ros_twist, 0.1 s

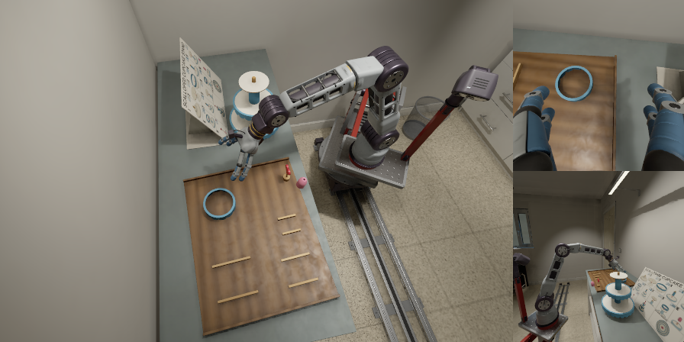R 793 -504 176, 41 -46 -79, -74 -67 1, 126, tips 18 -79 144, 18 79 144, -18 79 144, -18 -79 144. Base. Camera 1236 -211 1001, -46 -20 -87, -39 92 -1

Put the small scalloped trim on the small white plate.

twist: {linear: {x: 0.172, y: 0.025, z: -0.142}, angular: {x: -0.07, y: 0.01, z: 0.30}}
gripper: {position: 0.126}
thumb: {thumb_x: 0.000, thumb_y: 0.000, thumb_z: 0.000}
index: {index_x: 0.000, index_y: 0.000, index_z: 0.000}
middle: {middle_x: 0.000, middle_y: 0.000, middle_z: 0.000}
ring: {ring_x: 0.000, ring_y: 0.000, ring_z: 0.000}
cmd_vel: {linear: {x: 0.000, y: 0.000}, angular: {z: 0.00}}
